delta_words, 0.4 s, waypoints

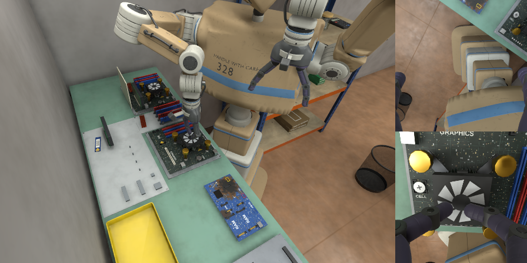R -5 636 617, 1 100 0, -48 0 88, 12, tips 0 -18 142, 0 11 140. L 232 367 518, 0 100 0, -89 0 45, 126, tips 0 75 146, 0 -74 147. Base. Camera 719, 2 71 71, 100 -3 0

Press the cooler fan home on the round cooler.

R down 7 open 33t500486505i500520506 L right 0 B500500500
